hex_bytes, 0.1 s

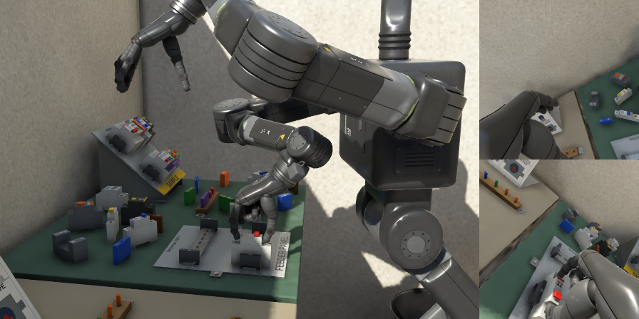R 30 383 918, -3 100 1, -98 -4 17, 30, tips 14 17 124, 15 78 126, 6 44 63, -10 42 56, -22 42 51. L -160 70 897, 0 100 0, 100 0 5, 96, tips 15 12 123, 21 -106 124, 4 -106 125, -13 -107 122, -28 -104 102. Base. Camera 458, 0 23 97, 100 -1 0

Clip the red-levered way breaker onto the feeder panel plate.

7DD88277680180378E9188087E18008038168008007F38238007F98218007FE814800800800800800800000800800800800800800800800800800800800800800800800800800
